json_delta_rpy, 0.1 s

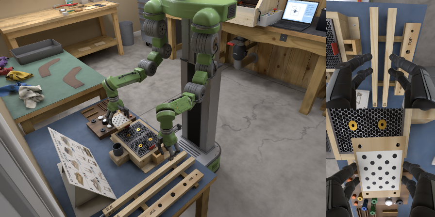R 495 -121 787, 0 1 -100, 100 -1 0, 95, tips 19 -57 147, 18 54 147, -18 55 147, -18 -56 147. L 479 325 822, 0 1 -100, 0 100 1, 36, tips 18 26 146, 18 -26 146, -18 -25 147, -18 26 147. Base. Camera 959 915 1663, -50 -63 -60, -75 66 -6

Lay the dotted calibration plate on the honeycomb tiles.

{"right": {"position": {"x": -0.1, "y": 1.2, "z": 0.2}, "grip": 0.63, "thumb": {"thumb_x": 0.0, "thumb_y": -1.7, "thumb_z": 0.6}, "index": {"index_x": 0.0, "index_y": 2.2, "index_z": 0.4}, "middle": {"middle_x": 0.0, "middle_y": 1.7, "middle_z": 0.1}, "ring": {"ring_x": 0.0, "ring_y": -1.5, "ring_z": 0.0}}, "left": {"position": {"x": -0.1, "y": 1.2, "z": -0.4}, "grip": 0.28}, "base": {"forward": -3.3, "left": 20.3, "turn_left": 0.1}}
